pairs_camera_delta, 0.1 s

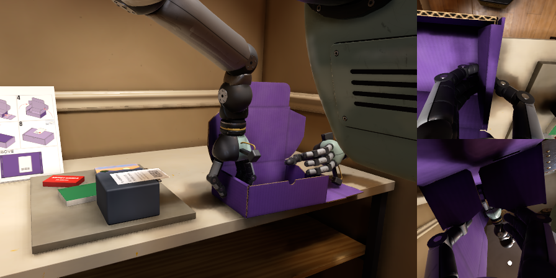R 247 64 879, -88 21 -42, 43 -2 -90, 59, tips 0 -37 145, 23 40 146, 0 40 147, -23 40 146. L 49 127 787, -5 96 26, -89 8 -45, 17, tips 0 14 142, 23 -21 146, 0 -21 146, -23 -20 146. Base. Camera 321, 2 -98 -20

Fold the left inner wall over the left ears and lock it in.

R: position x=+1 y=+12 z=+1 rotation rx=-1.5 ry=+0.2 rz=-0.2 grip=+5 thumb thumb_x=+0 thumb_y=-5 thumb_z=+1 index index_x=+0 index_y=+1 index_z=+0 middle middle_x=+0 middle_y=-1 middle_z=+0 ring ring_x=+0 ring_y=+0 ring_z=+0 | L: position x=-1 y=+0 z=+1 rotation rx=-0.1 ry=-0.1 rz=+0.1 grip=-17 thumb thumb_x=+0 thumb_y=-17 thumb_z=-7 index index_x=+0 index_y=+13 index_z=-4 middle middle_x=+0 middle_y=+13 middle_z=-4 ring ring_x=+0 ring_y=+12 ring_z=-4
